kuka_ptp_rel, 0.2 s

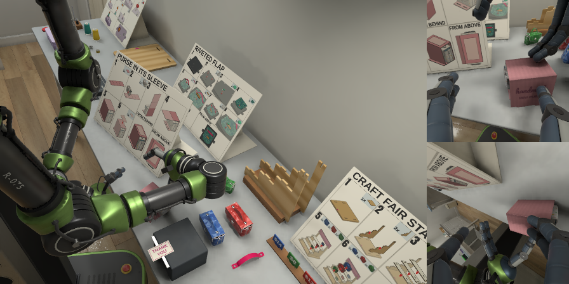R joints -24 5 79 78 -105 94, 310 84 982, -53 39 -75, 37 -69 -62, 100, tips 0 -59 146, 12 57 147, -12 58 147. L joints -100 -21 93 -62 -83 -152, 235 73 924, 70 54 -47, 53 -83 -18, 126, tips 0 76 145, 12 -74 147, -12 -74 147. Torso joints 807. Base. Camera 325 -553 1725, 17 71 -69, 98 -15 9

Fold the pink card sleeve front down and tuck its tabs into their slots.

R: GRIP(106.0)
L: PTP_REL {A1 0.43, A2 -0.47, A3 1.00, A4 -0.05, A5 0.11, A6 -0.67}
